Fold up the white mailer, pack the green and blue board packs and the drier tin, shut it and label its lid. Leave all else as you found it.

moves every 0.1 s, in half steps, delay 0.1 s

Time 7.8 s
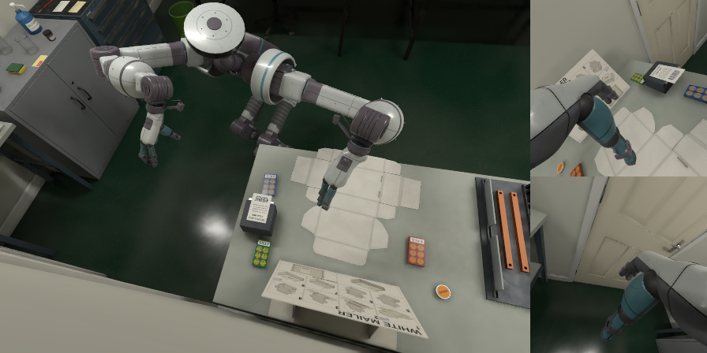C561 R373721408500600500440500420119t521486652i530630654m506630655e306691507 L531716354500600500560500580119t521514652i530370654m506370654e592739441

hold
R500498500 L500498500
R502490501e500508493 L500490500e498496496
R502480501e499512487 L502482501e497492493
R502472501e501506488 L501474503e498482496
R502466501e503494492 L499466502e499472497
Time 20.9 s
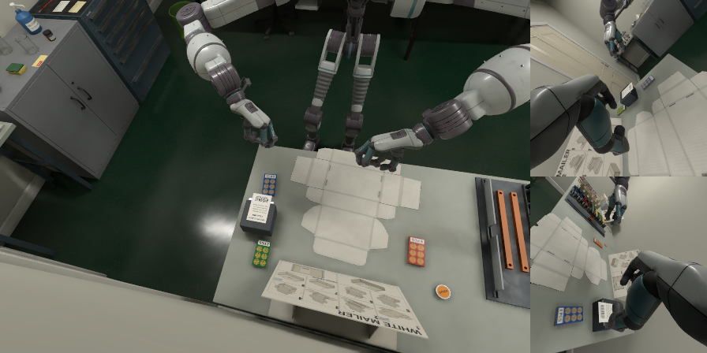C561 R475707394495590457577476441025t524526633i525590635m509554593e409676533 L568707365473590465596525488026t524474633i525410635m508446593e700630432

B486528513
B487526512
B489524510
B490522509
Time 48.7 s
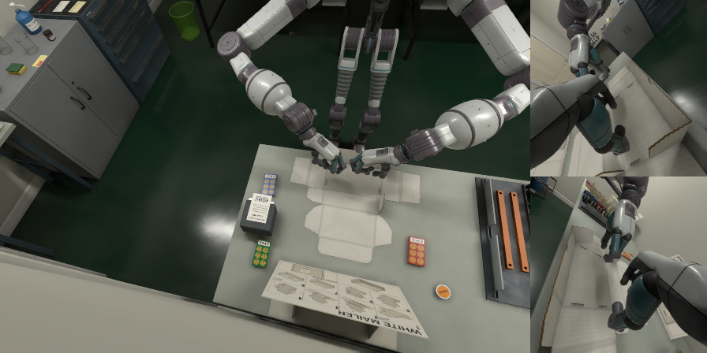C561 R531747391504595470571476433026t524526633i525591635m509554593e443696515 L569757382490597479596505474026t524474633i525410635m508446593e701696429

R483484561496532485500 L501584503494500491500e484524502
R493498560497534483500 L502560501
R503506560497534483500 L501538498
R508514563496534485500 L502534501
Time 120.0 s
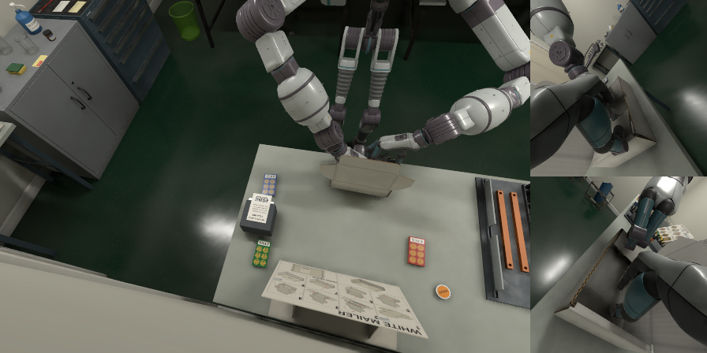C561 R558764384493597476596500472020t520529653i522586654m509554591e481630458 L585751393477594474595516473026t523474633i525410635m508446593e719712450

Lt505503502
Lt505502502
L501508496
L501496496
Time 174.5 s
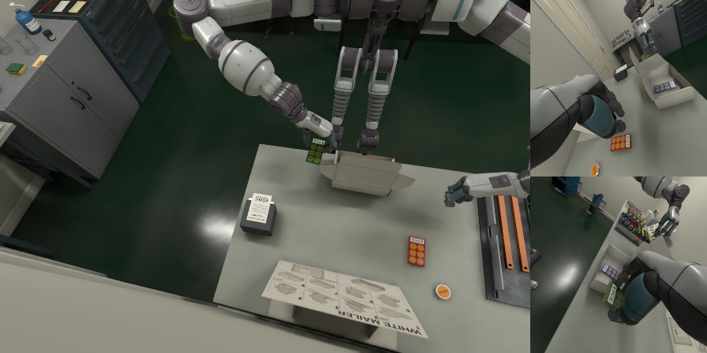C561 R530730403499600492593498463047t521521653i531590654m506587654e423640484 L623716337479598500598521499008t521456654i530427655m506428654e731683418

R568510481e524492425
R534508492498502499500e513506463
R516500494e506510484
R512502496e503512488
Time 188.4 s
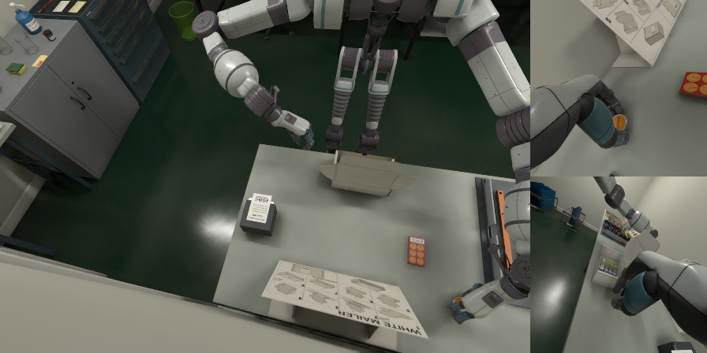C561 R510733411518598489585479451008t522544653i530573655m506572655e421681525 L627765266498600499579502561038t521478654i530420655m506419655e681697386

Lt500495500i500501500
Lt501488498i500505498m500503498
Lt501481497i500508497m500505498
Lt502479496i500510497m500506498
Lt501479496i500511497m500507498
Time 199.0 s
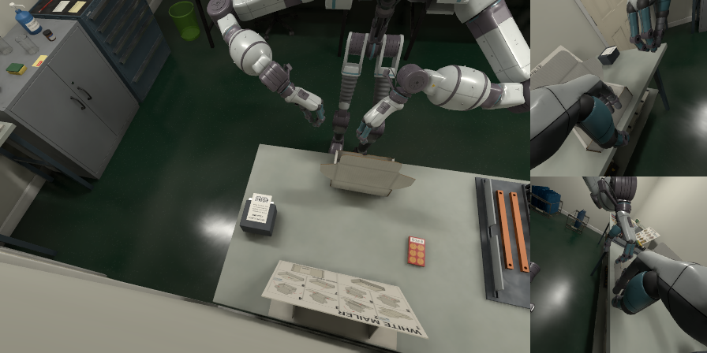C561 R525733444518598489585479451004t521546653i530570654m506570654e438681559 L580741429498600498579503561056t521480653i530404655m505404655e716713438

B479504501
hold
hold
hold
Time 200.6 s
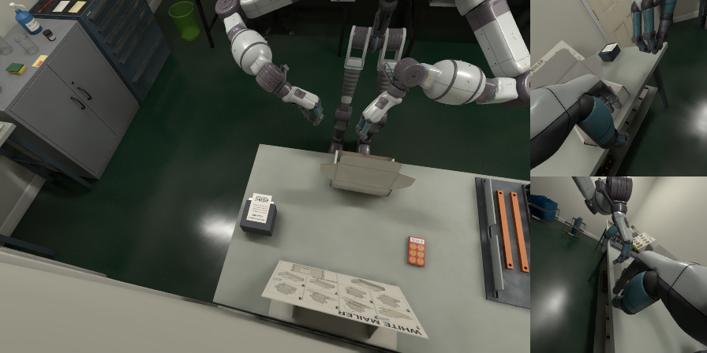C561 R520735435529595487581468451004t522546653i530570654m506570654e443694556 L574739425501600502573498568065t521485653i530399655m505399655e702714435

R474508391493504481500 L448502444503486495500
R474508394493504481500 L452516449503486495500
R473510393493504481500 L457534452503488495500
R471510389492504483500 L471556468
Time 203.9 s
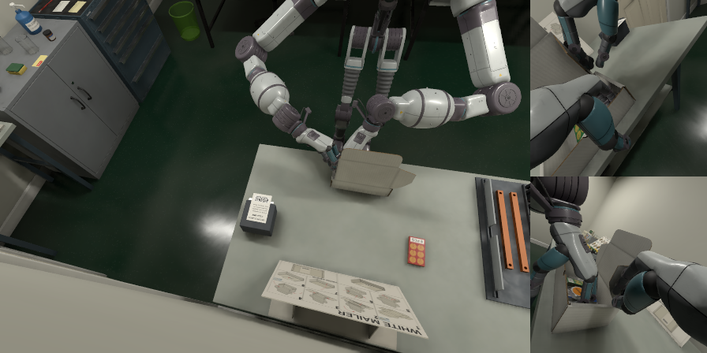C561 R539741390537582456552443437002t521546653i530570654m505567653e458718532 L561764409503600503564496577073t521489653i528396654m505395654e690723437

R551504474499522502500e537548484
R542502463499520502500m500503502e570588482 Li502493500m501498502
R531500458499518502500m500504502e602614481 L499526502507500493500i502496500
R514504468500512500500m500504502e583588488 Li502498500m501499502
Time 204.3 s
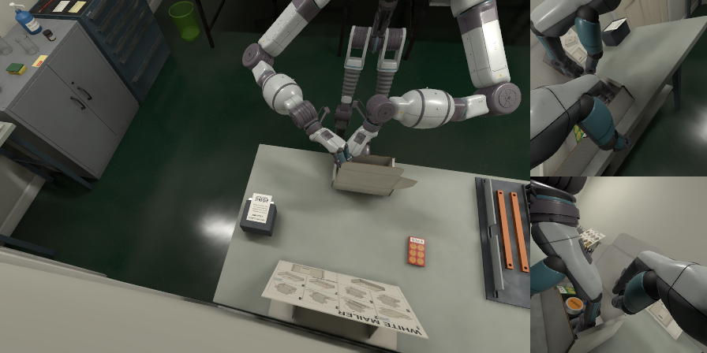C561 R548741384530582451543442430003t521546653i530570655m506569654e471734529 L561764409503600503564496577076t521489653i530390655m505394654e690724437

R502504482m500504502 Li502500501m501499502
hold
Rm500503501 L501526503i501501501m501499502
Li501502500
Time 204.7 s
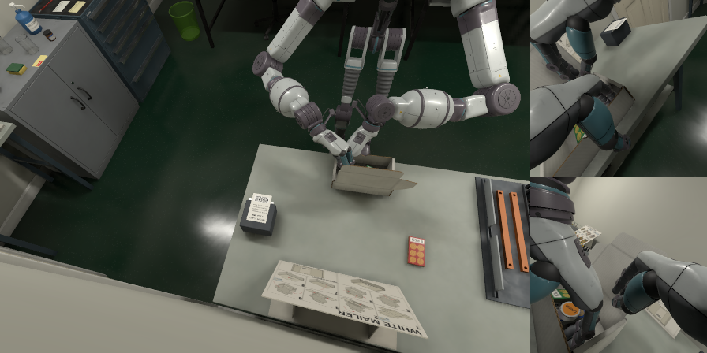C561 R548741383529582450541442429004t521546653i530570655m506571655e476739528 L560764409503600503563496577075t521489653i530391655m506395655e690724437

R496504499502496501500 Li501503500
R487504508502486501500e483484503
R476504515500476500500e474474507 Li500504500m500498501
R466504518501472498500m500501500e467466507 Li500505500
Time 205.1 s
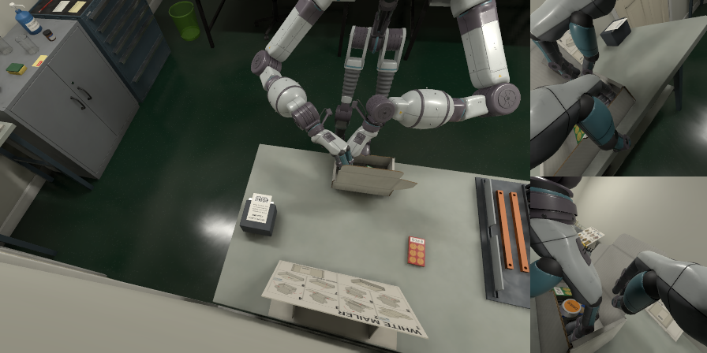C561 R546741385533582453548443433005t522546653i530570655m506572655e472736529 L560764408503600503563496577074t521489653i531392655m506396655e690724436

R460504517501472498500e467464502 L502518504
R456504512501472498500m500500499 L501498498i500506500
R456496519501478498500t500497500i499503500m500503499 L502470497i500507500
R458482544503490499500t500494500i499506500m500507500 L503436502i499503500
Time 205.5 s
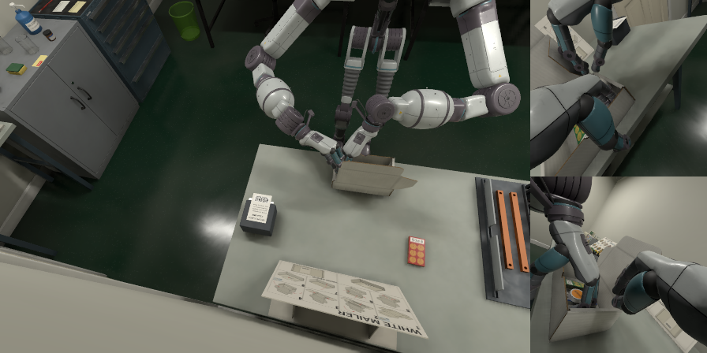C561 R538741388541582460559442443006t521545653i530571655m506572654e467730530 L561762408505600505563493577073t521489653i530397655m506394656e689723435

R466472566504504501500t500490500i500509500m500509500 L507412512i499499500m500501499e494462472
R479472570509516501500t500490500i500509500m500508500 L513410523e501462474
R492480555509520501500e453446555 L514426522i500498500
R499490526507512500500t500497500m500502500e459442526 L508462510
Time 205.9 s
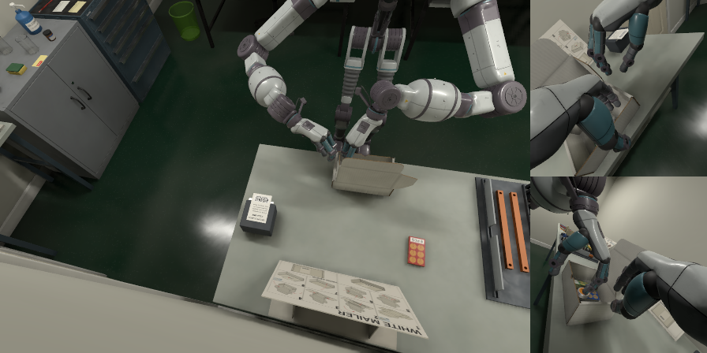C561 R532735402536584460553446435027t521534653i530581655m506582654e457721543 L563743412505600506564492577072t521489653i530396655m506395655e689716431

R499500504503504499500e464444503 L503492499
Re468446493 L499504497
Re471448493
Re475448491
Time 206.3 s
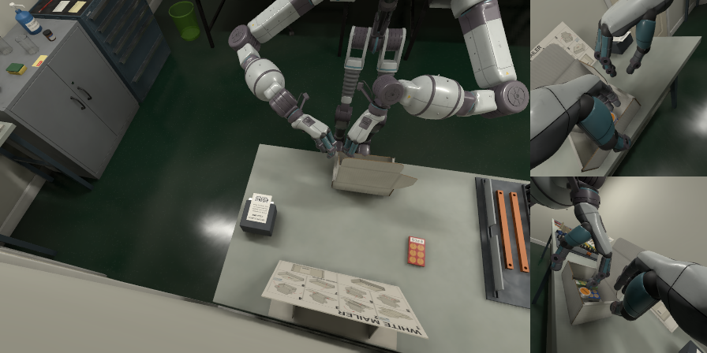C561 R532735402536584460553446434028t521534653i530582655m506583654e450709542 L563743412506600506564491577073t521489653i530396655m506395655e689715430

Re478450493
Re479452491
Re482456491
R500504500e485458490
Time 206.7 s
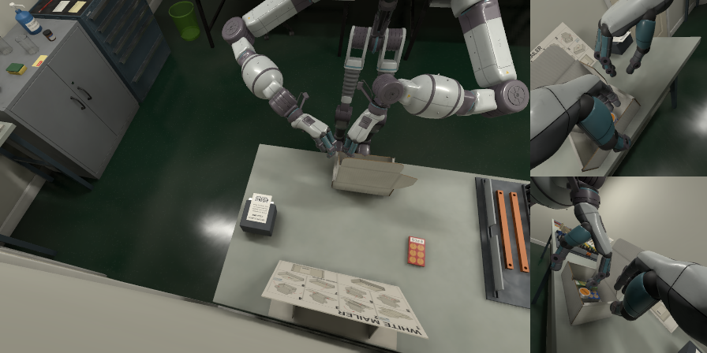C561 R532735402536584460553446434028t521534653i530582655m506583654e446699540 L563743412506600507564491577073t521489653i530396655m506395655e689715430

Re485458490
Re486460488
Re488464489
Re491464489
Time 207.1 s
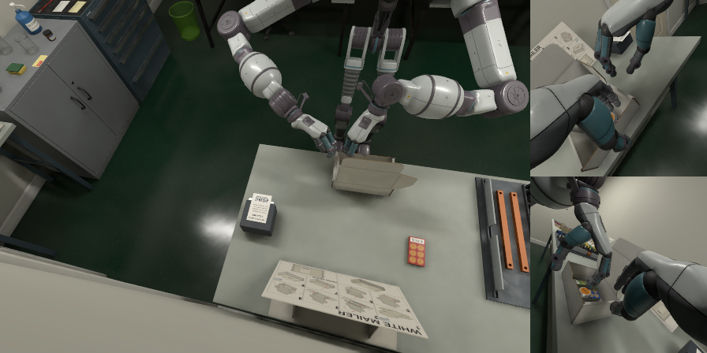C561 R532735402536584460553446434028t521534653i530582655m506583654e443690538 L563743412506600506564491577073t521489653i530396655m506395655e689715430

Re491466492
Re492466490
Re492468490
Re493468488
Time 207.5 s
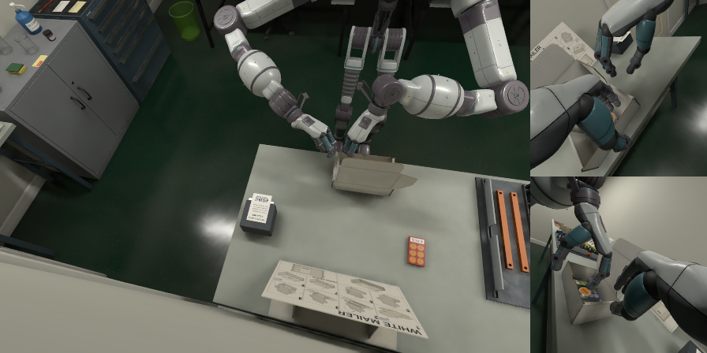C561 R532735402536584460553446434028t521534653i530582655m506583654e442683536 L563743412506600506564491577073t521489653i530396655m506395655e689715430

Re495470489
Re495470489
Re496474492
Re496478492
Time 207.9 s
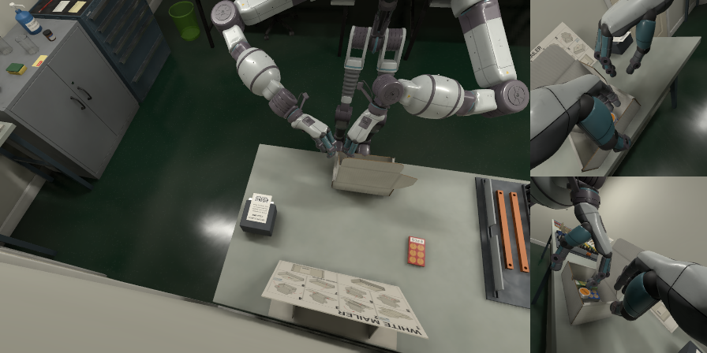C561 R532735402536584460553446434028t521534653i530582655m506583654e441677534 L563743412506600507564491577073t521489653i530396655m506395655e689715430

Re496480495
R499502502e497478493
Re498478492
Re498480492
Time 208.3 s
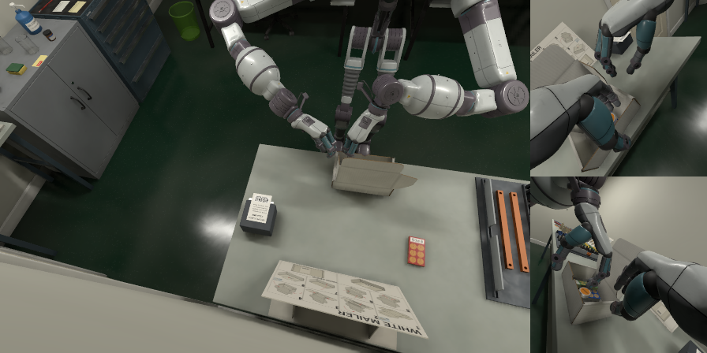C561 R532735402536584460553446434028t521534653i530582655m506583654e440673532 L563743412506600506564491577073t521489653i530396655m506395655e689715430

R500502500501500498500
Re499486494
hold
R501498498e498482492
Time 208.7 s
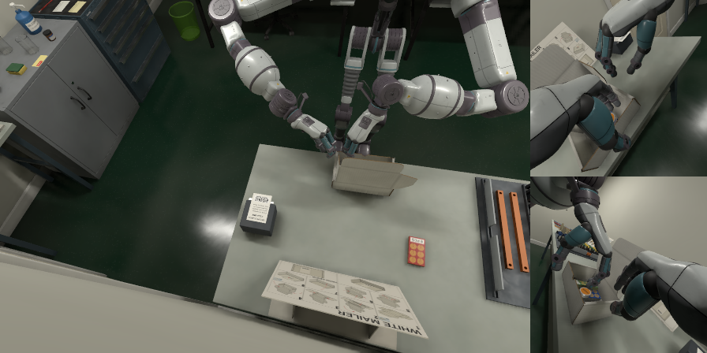C561 R532735402537584460553446434028t521534653i530582655m506583654e440670531 L563743412506600506564491577073t521489653i530396655m506395655e689715430

Re499486494
hold
Re499490497
hold
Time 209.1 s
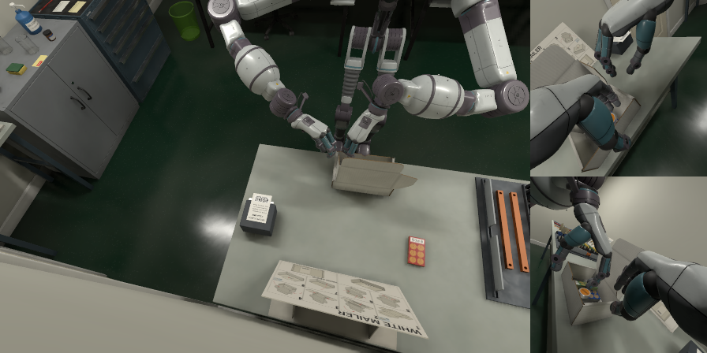C561 R532735402537584460553446434028t521534653i530582655m506583654e440668530 L563743412506600507564491577073t521489653i530396655m506395655e689715430

R500498500e499486494
Re499486494
hold
Re501492496
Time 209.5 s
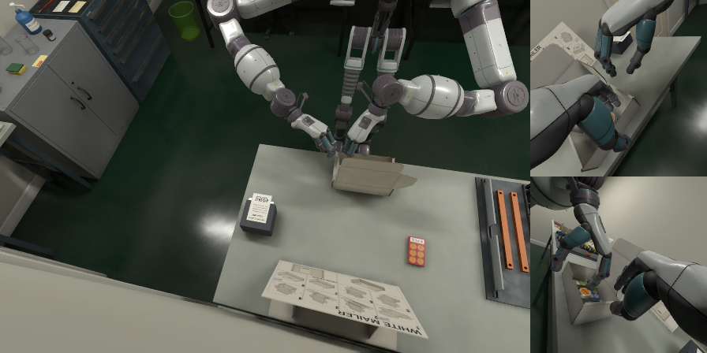C561 R532735402537584460553446434028t521534653i530582655m506583654e440666529 L563743412506600506564491577073t521489653i530396655m506395655e689715430

hold
Re501490496
hold
Re501492496
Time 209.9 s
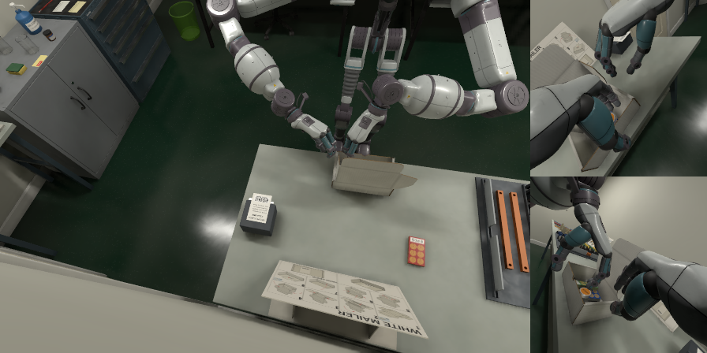C561 R532735402537584460553446434028t521534653i530582655m506583654e440664528 L563743412506600506564491577073t521489653i530396655m506395655e689715430

R508500503502504501500 L514500497501504503500t500498500i500502500m500503500
R524492511504516501500 L554494488497512512500t500496500i500505500m500505500
R542490516512526501500e501470484 L595488479493520522500t500496500m500505500
R559490513513530502500e506472466 L618486475492524526500t500496500i500505500m500505500
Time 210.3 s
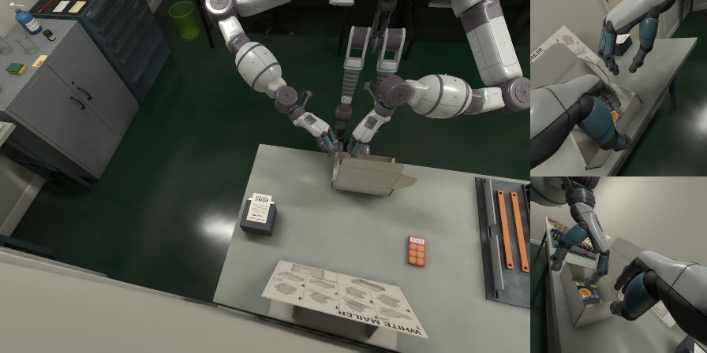C561 R536734404533586460545449427028t521534653i530582655m506583654e440660527 L572742410499600504570498571066t521486653i530400655m506399655e704713435

R566496506515530503500 L619486476492526526500t500496500i500505500m500505500
R563498496513530502500 L614488473493526524500t500496500i500505500m500505500
R560504492513530502500 L611492473493526524500t500496500i500505500m500505500e646428580
R562502491512530503500 L611490473495526526500t500496500i500505500m500505500
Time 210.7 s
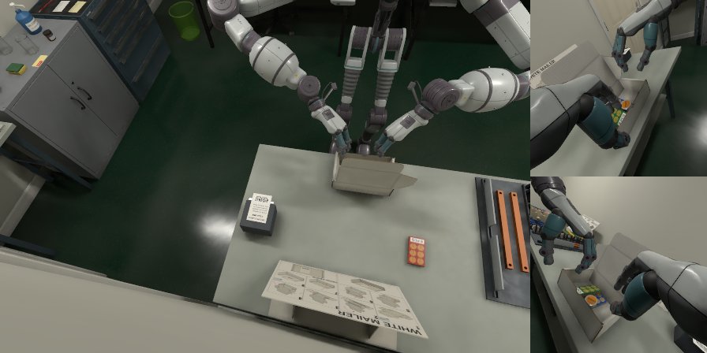C561 R549734404523590463528457414028t521534653i530582655m506583654e443658514 L596740405482598499581515556056t522481653i530406655m506405655e737702451

R562500493512530503500 L611488473495524526500t500496500i500506500m500505500
R559500494511528502500 L604490473494522523500t500496500i500506500m500505500
R552500494511524502500 L593492476494520523500t500496500i500506500m500505500e565454565
R549502492511524502500 L581494465496518521500t500495500i500506500m500505500e540492558
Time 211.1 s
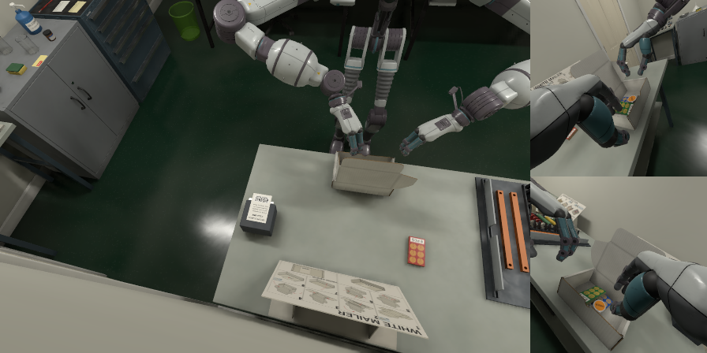C561 R561735403515593467511465407028t521534653i530582655m506583654e451659498 L617737401466594499585532541044t522477653i530413655m506412655e756688467

R549500492511524502500 L569498450496520521500t500495500i500506500m500505500e516524542
R552502491511524502500 L555500436496520521500t500495500i500506500m500505500e495544518
R555504489511526502500 L525508416494522523500t499495500i500506500m500505500e461574486
R561510488513528502500 L496512398493524522500t499495500i500506500m500505500e425596457
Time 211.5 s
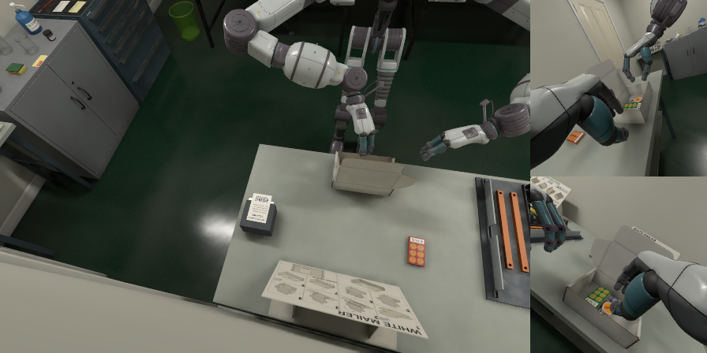C561 R571735402509596472494473404028t521534653i530582655m506583654e462660481 L628737388452588501584546527032t522471654i530420655m506418655e755697471

R561518488511526502500 L476514392493522522500t500494500i500506500m500505500e404594438
R555534489509522501500 L468516392496518517500t500494500i500506500m500505500e397574431
R549554494506512502500 L463514396497510508500t500494500i500506500m500506500e402548427
R540558493 L457506402t500494500m500506500e411522428
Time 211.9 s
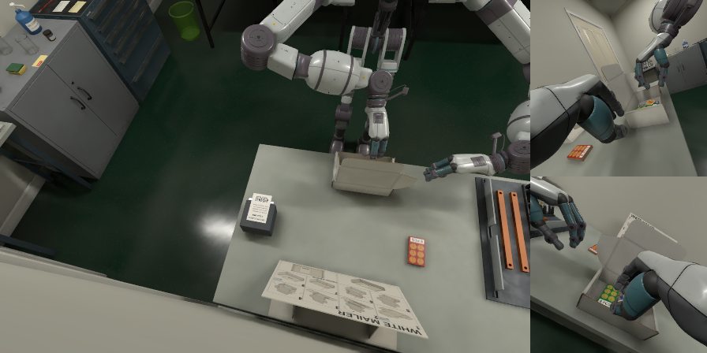C561 R583742400504597478479479404028t521534653i530582655m506583654e477665465 L622739365441581505580558514018t521464654i530428655m506424655e734713457

R523556498 L441512422t500494500m500505500e418514436
R507542500 L423512446t500494500e425512447
R497536501 L408514489t500494500e445514471
R499532502 L411510522498498499500t500497499i500501499m500502499e469514489
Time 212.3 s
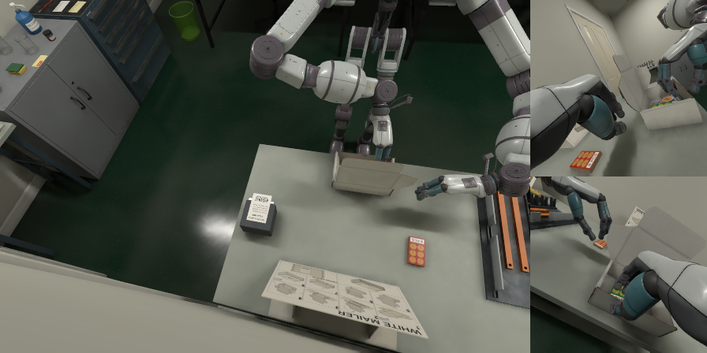C561 R586752400504598478479479404028t521534653i530582655m506583654e481672463 L607742354442581505581557513008t521457654i530430655m506429655e719716446

R501520503 L446506524t500494498i500504498m500503499
L481502511t500498500i500499500m500501500
R501498498 Lm500499500
Li500498501
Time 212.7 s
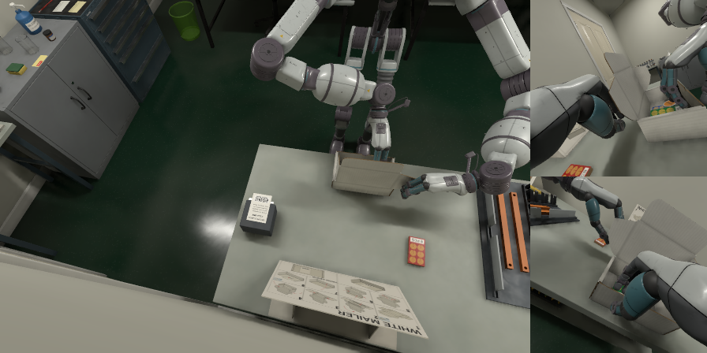C561 R586754400504597478479479404028t521534653i530582655m506583654e481674463 L600742356442581504581557514003t522454653i530430654m506431654e717717445

hold
hold
R499500502
hold
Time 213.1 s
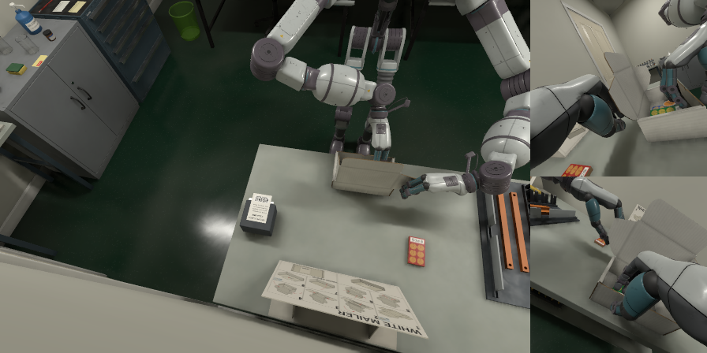C561 R586755400504597478479479404028t521534653i530582655m506583654e481674463 L600742357442581504581557514004t522454653i530430655m506429654e717717445

hold
Rt500501500i500499500
R501500503500502500500t500504500i500496500m500497500
R502500504500504500500t500505500i500495500m500495500
R502500504t500505500i500494500
